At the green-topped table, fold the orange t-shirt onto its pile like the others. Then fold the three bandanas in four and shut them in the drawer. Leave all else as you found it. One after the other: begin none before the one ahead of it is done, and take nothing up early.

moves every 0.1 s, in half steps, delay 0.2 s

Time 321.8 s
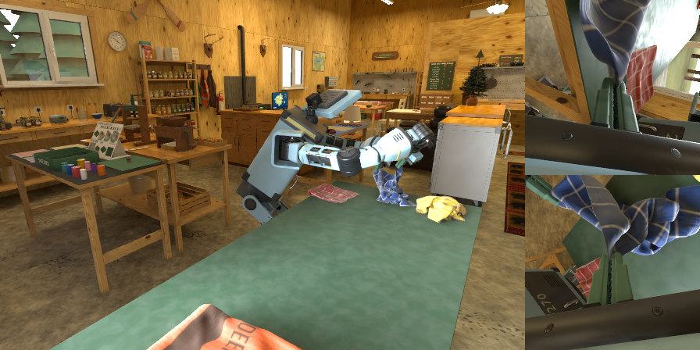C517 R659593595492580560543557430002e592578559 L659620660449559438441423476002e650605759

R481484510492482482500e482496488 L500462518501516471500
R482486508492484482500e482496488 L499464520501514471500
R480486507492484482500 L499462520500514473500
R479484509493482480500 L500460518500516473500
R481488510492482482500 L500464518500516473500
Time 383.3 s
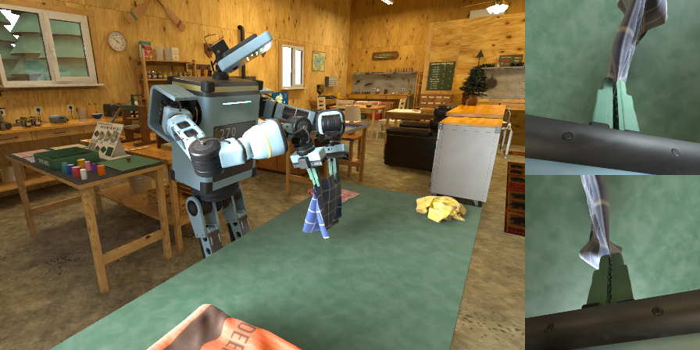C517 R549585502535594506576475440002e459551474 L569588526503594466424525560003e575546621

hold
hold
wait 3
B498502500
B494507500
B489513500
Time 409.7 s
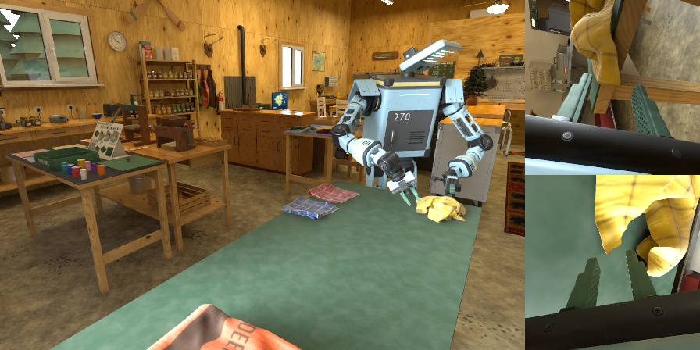C517 R668628564555582484579443478032e603565640 L738641610454521414510598518051e819590691

hold
hold
R500500500500500498500
hold
R500502500500500500500
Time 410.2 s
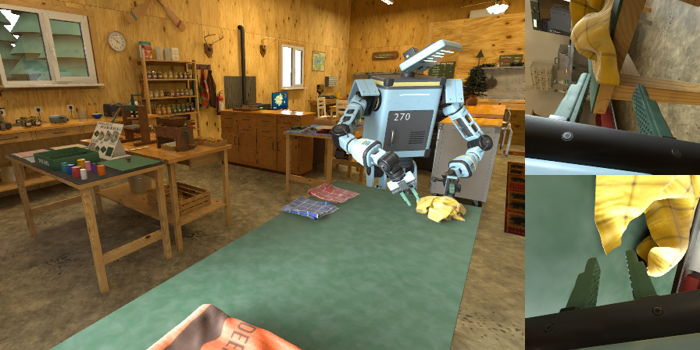C517 R668628564555582484579443478032e603565640 L738641610454521414510598518051e819590691

L500498502
R500500500
hold
hold
L499500498
R505506497500496500500 L494502484
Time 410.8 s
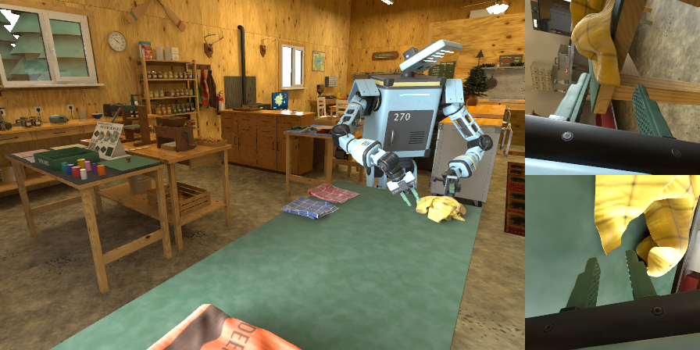C517 R668628564555582484579443477032e603566640 L738640610454521414510598518051e820590691

R509512496501492502500 L491506471
R513514497501490502500 L488508466
R511514497501490502500 L486508466
R511514497500492502500 L486508466
R511514497500492502500 L488506466
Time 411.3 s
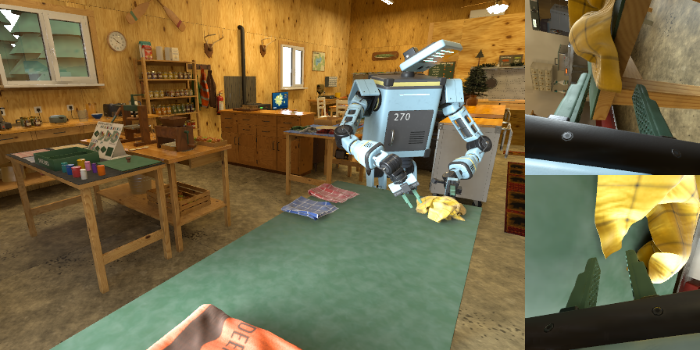C517 R670631564555583488581444482032e607567637 L735642603454521414510598518051e815592687

R511514497501490502500 L488506466
R510512494501490502500 L489506469500500500491
R507508498 L494502482
L500498498500500500487
L501494504
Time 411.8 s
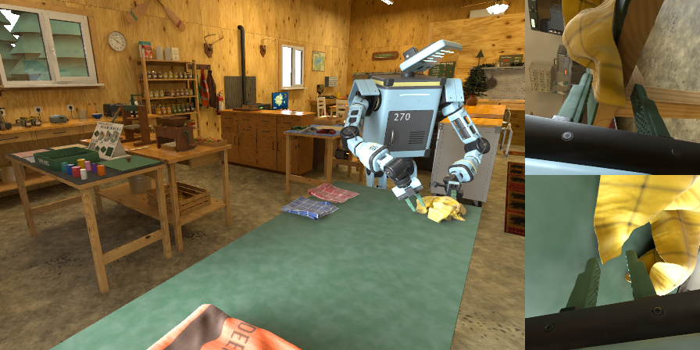C517 R673634563554584493583445488032e613567635 L732644595454520414510598518042e810593682

L503492505500500500491
L503492505
L503494505500500500492
L503494505
L503494505500500500493
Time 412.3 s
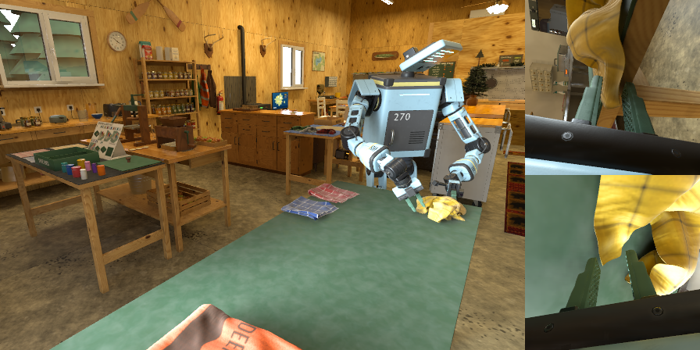C517 R672634563554584493583445488032e613568635 L733642596454520414510598518018e811593683

L501492502
L501492502500500500491
L503492505
L503494505
hold
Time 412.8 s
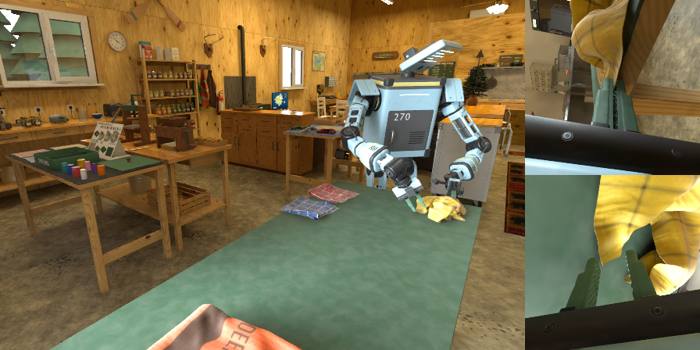C517 R672634563554584493583445488032e613568635 L733640597454520414510598518002e813592684

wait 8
R500502500
R500504500500500502500
R500506500
R500506500
R500506500
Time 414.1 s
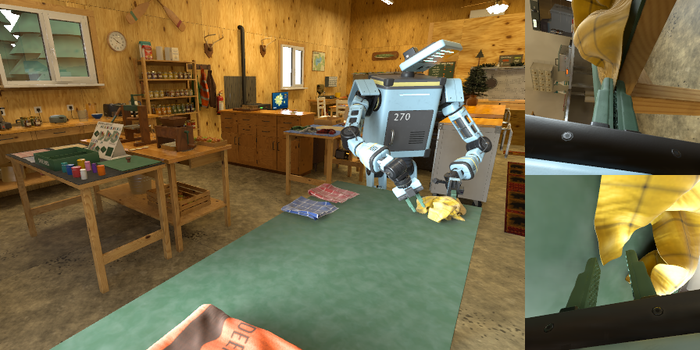C517 R672635563554584493583446488032e613568635 L734639597454520414510598518002e814592684

R500506500
R500506500
R500506500
R500506500
R500506500
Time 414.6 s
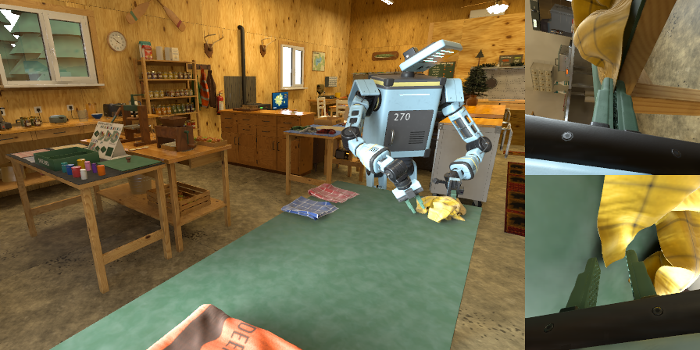C517 R672637563553584493583446488032e614568635 L734639597454520414510598518002e814592684

R500496500
hold
hold
hold
hold
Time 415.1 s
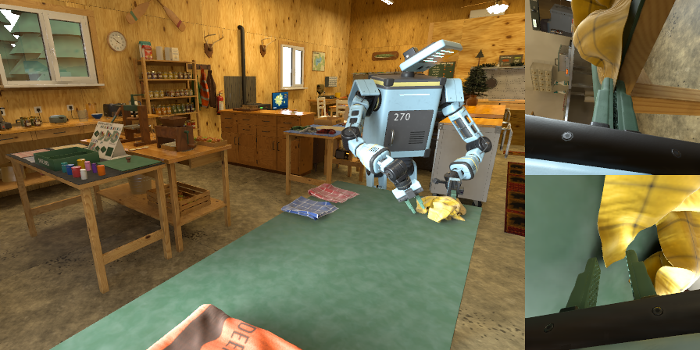C517 R672636563553584493583446488032e614568635 L734639597454521414510598518002e814592684

hold
R502498499500498508500
R502500499500496518500
R502502499501494523500
R502504499503494523500
R502506499503494523500
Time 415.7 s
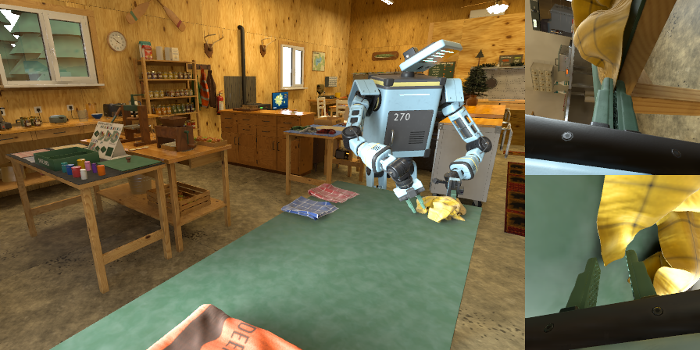C517 R673636562548588493587452490032e615567633 L733639597454520414510598518002e814592684

R502504499501494521500
R504502499501496513500
R508500500
R508502500
R509500498
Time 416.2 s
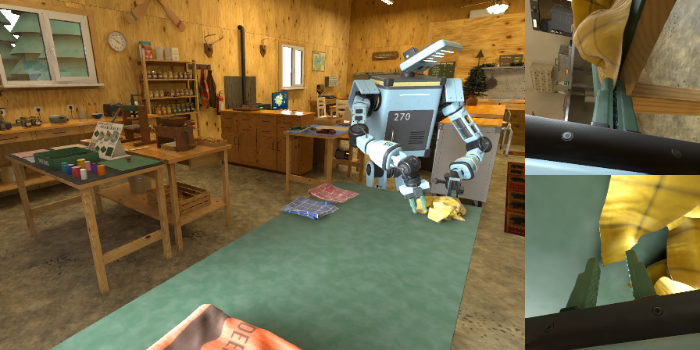C517 R674637562531595497595469493032e622564629 L734639597454520414510598518002e814592684

R509496498499500494500
R509492498499500487496
R506492499499500485500
R506494501499500485494
R506496501499500485500
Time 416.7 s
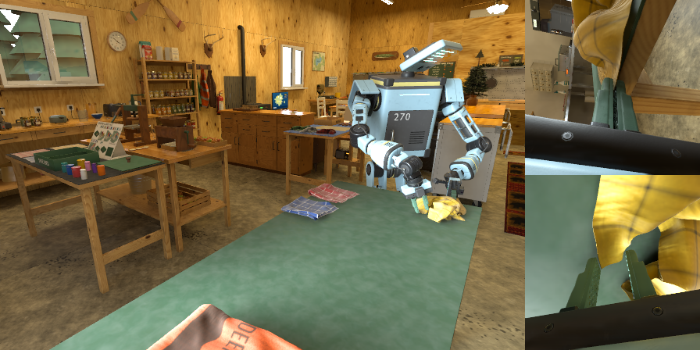C517 R676636562535594497593465494031e622564629 L734639597454520414510598518002e814592684

R506500501500500484497
R504502501498500481500
R502504500498500483500
R502500500498500489500
R502500500
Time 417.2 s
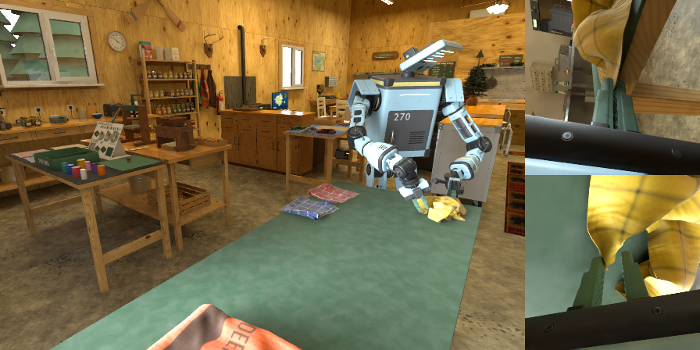C517 R677636562549587496587451494022e620567632 L734639597454520414510598518002e814592684

hold
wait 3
R500502500
R502504500
hold
hold
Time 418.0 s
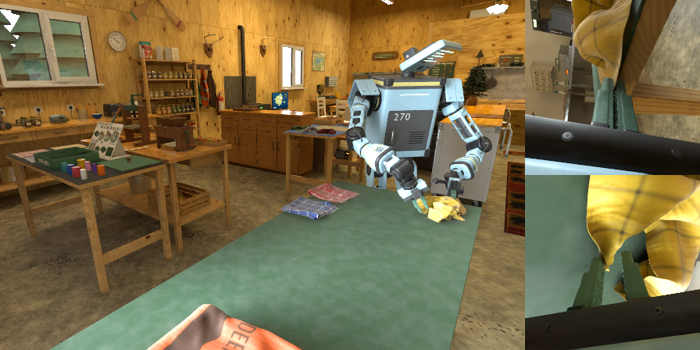C517 R678636562553585496584447495022e619568632 L734639597454520414510598518002e814592684

hold
R492502500502502509500
R487504501504502517500
R492504500503500521500
R498508501503500523500
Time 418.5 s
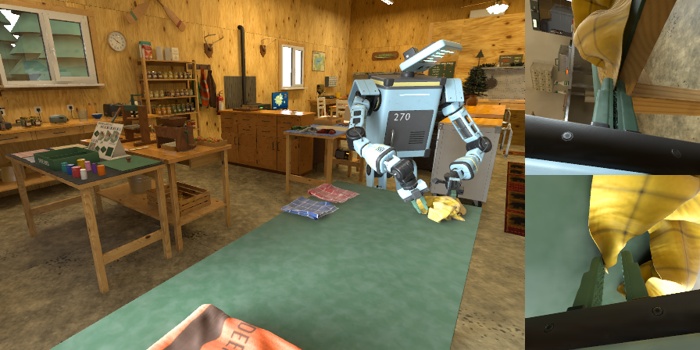C517 R676637562548588496588452493022e620567632 L734639597454520414510598518002e814592684

R500504500500500516500
hold
hold
hold
R500504502502498511500
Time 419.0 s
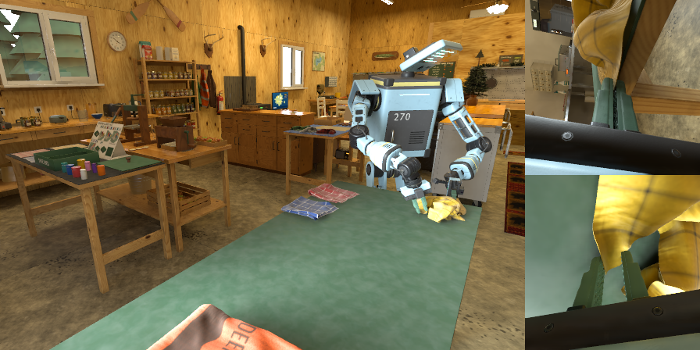C517 R676638562537593497592463493022e622566630 L734639597454520414510598518002e814592684

R501506502501498521497
R502502500500500516500
R498502500500500508495
R496502501
R496502501501500502497
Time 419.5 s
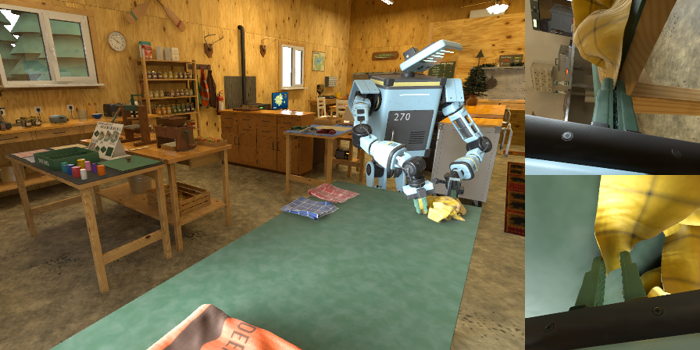C517 R676639562527596498596473493014e625564628 L734639597454520414510598518002e814592684

R496502501
R496502499500500502500
R496502499500500502500
R496502499500500502496
R496500499500500502500
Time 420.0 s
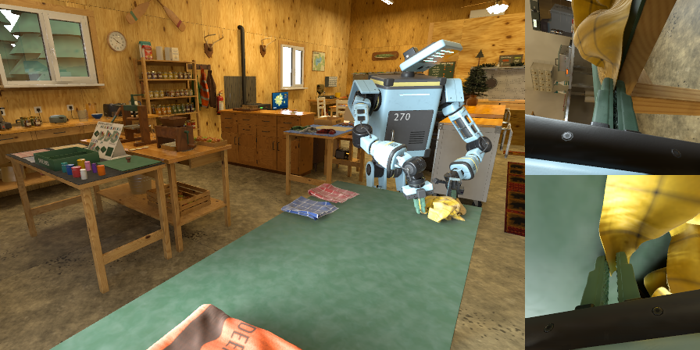C517 R675639563525597498597475493011e625564628 L734639597454520414510598518002e814592684

R496500501500500502495
R496502501501500502500
R496502501501500502500
hold
R498502500
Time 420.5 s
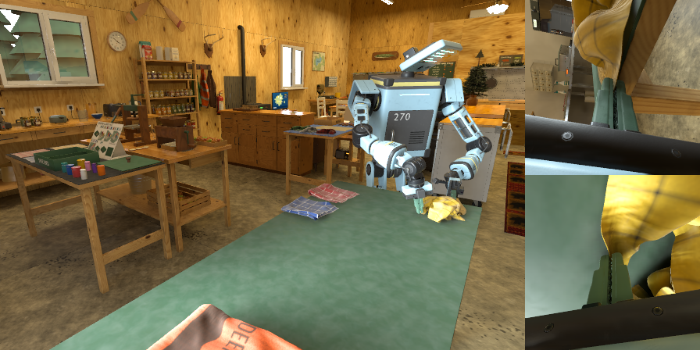C517 R674639563523597499597477493002e626564628 L734639597454520414510598518002e814592684

Re499494496
hold
hold
hold
R501478506500512500500 L506470493508496500500
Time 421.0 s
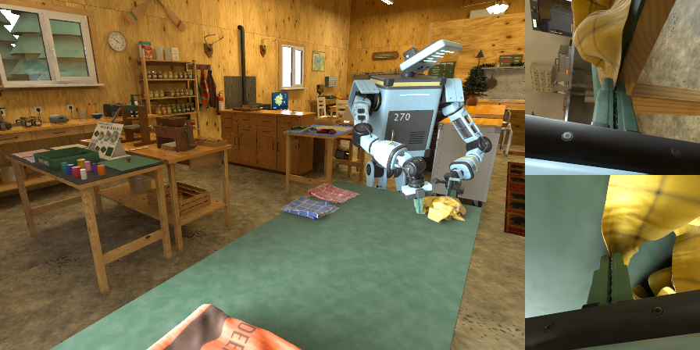C517 R674639563523597499597477493002e625563627 L734639597454520414510598518002e814592684

R499454512500522498500 L511448488516494500500
R499442512501526496500 L511442490519494498500
R499446512503526495500 L510448494521494499500
R499446512503526495500 L510448492523494499500
R499446512503526495500 L510448492523492499500e526446453
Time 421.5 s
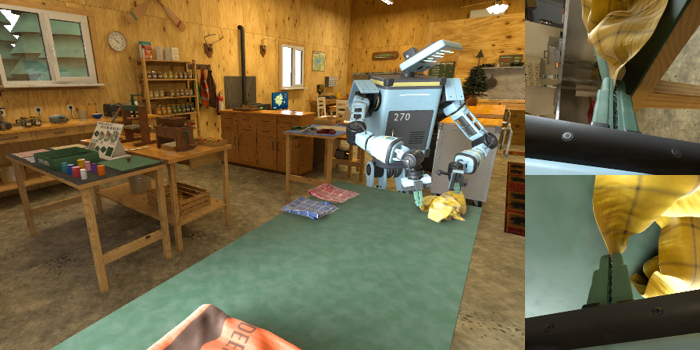C517 R673630565524597496594475478002e618561629 L736629596458530415509595529002e819587681

R499446512503526497500 L510448494521492499500
R499448512503526497500 L512448493521492499500
R501450515501528494500 L512452493523492499500
R499452514501530494500 L512456493525492498500
R499456514503530495500 L512456493527492498500
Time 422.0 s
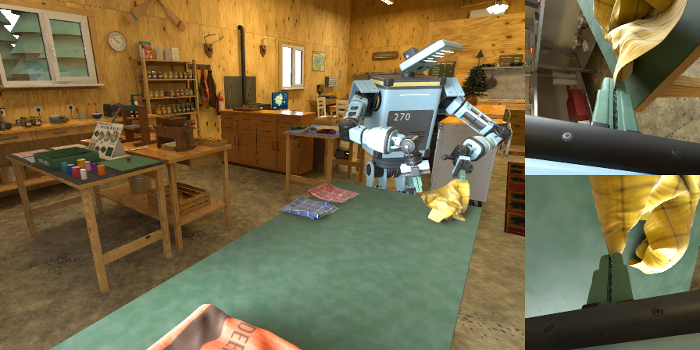C517 R673615568527596491585472455002e609556631 L739614593464547419507587548002e826573671

R499456514503530495500e478480505 L512456493527492500500
R499456514503532495500 L512456493525492500500
R499456514503532495500 L512456493525492498500
R499456514503530497500 L512456495525492498500
R499454514503530497500 L512456495525492500500
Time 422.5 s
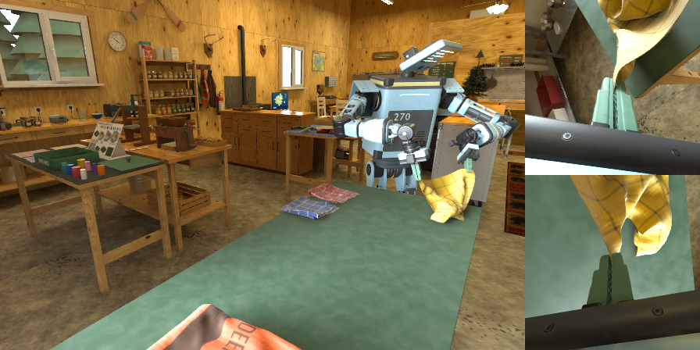C517 R673602573528595484564469429002e601551633 L742601591472567432504572569002e828558660

R499456514503530495500 L512456495525492500500
R499456514501530494500 L512454495525492498500
R497456514501532494500 L512454495525490498500e492454473
R497456514503530495500 L512456495525490498500
R499456514503530495500 L512454495525492500500
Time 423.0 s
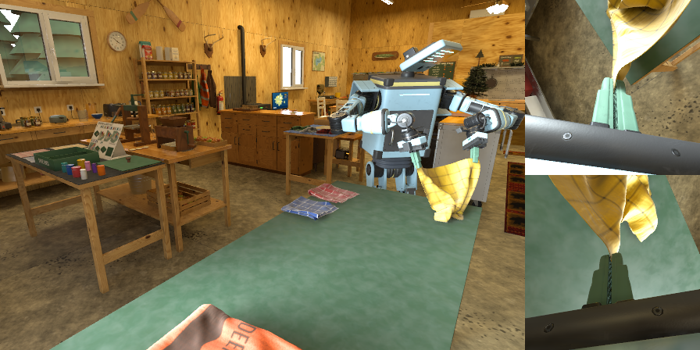C517 R673590577527594478542468415002e598548635 L745590590477580445499556583002e827549655

R499458514503530497500 L512454495525492500500
R499456514503532497500 L514454495525492498500
R499454514503528495500 L513452497523492499500
R502448511503518497500 L512446501516496500500
R504440507504506499500 L516438504510498500500
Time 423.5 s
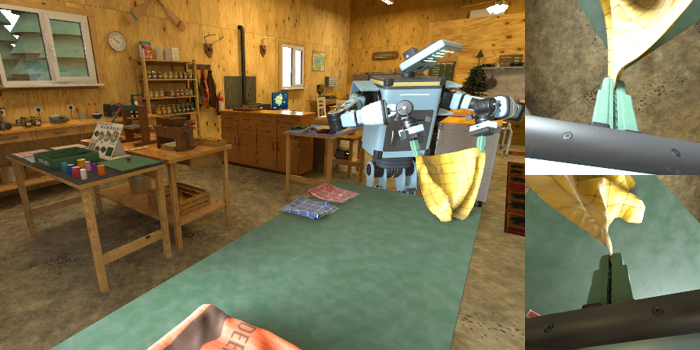C517 R672578580524593473514469406002e596545635 L749577588482591464492535593002e824539649

R509434504506500501500 L518434504506500499500
R509436504506500501500 L519436505506500499500
R507436504506500501500e516462483 L519438505506500501500
R507436504506500501500 L517436506506500501500
R507436504506500501500 L518434504504500499500
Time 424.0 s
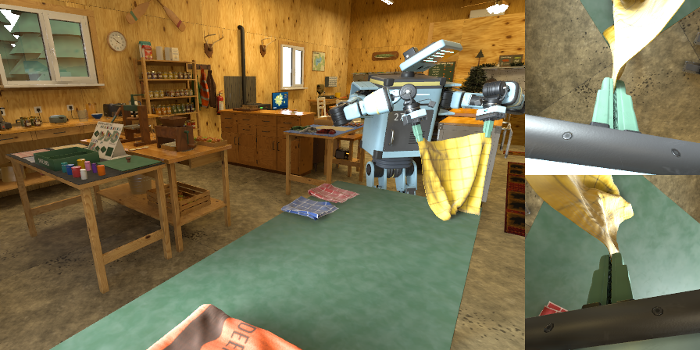C517 R674559582523594476509473404002e599536631 L754558590482594472491527596002e824528647

R507438504506500499500 L518438504506500499500e500462500
R507436504504500499500 L518436504506500501500
R509434504504500501500 L517434506506500501500
R509434504506500501500e517446490 L517436506
R507436504506500501500e514438495 L517436506504500499500
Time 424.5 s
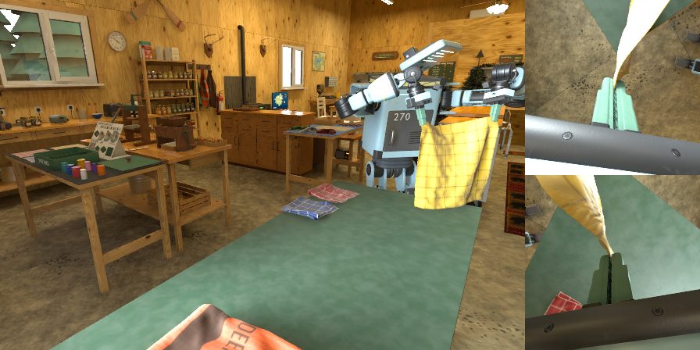C517 R676543583523595480510477403002e603528627 L758542591481595476491522597002e824521648

R505436503506500501500e510436500 L517436506506500499500
R507440504e512436503 L516438504506500499500e493458502
R505464503502502499500e505460503 L510466502e497470503
L502488500
R498502500502500500500
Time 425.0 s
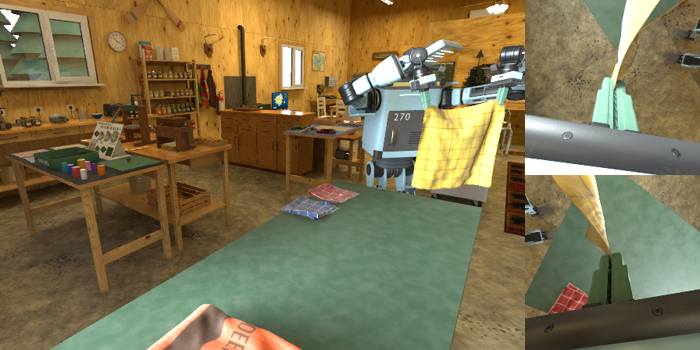C517 R678526584522596484510482402002e607512626 L763525592481596481491518598002e823511648

hold
hold
hold
hold
R500500498 L500502500
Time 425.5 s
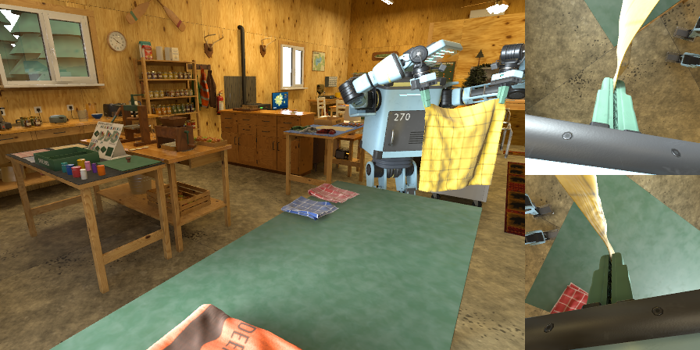C517 R678526585522596485510483402002e608511626 L763525592481596481491518598002e822509648

R501500494 L501504496
L501504496
hold
hold
hold
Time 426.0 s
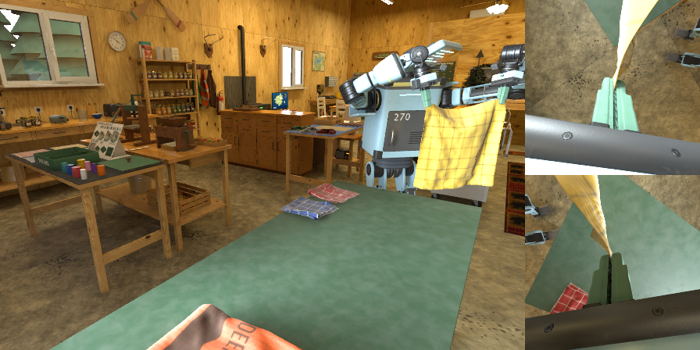C517 R678526584522596485510483402002e608510626 L763525592481596481491518598002e822510648

hold
hold
hold
hold
hold
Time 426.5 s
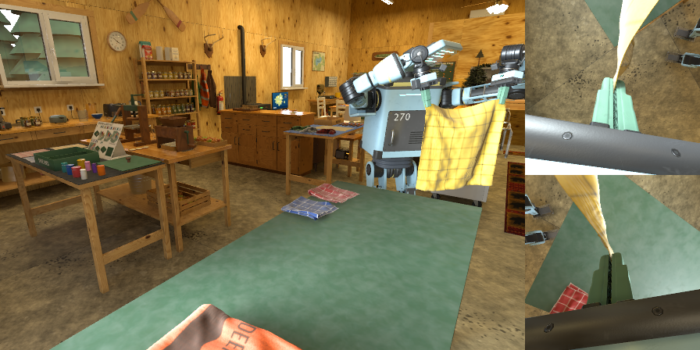C517 R678526584522596485510483402002e608510626 L763525592481596481491518598002e822510648

hold
hold
hold
hold
hold
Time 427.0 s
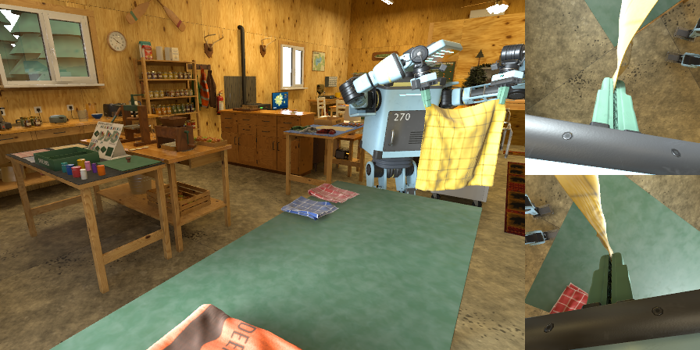C517 R678526584522596485510483402002e608510626 L763525592481596481491518598002e822510648

hold
hold
hold
hold
hold
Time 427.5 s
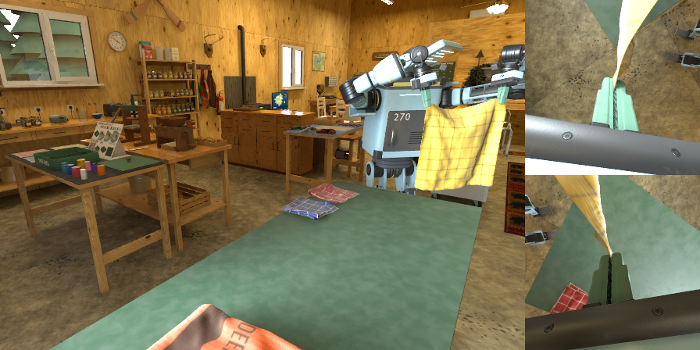C517 R678526584522596485510483402002e608510626 L763525592481596481491518598002e822510648

hold
hold
hold
hold
hold
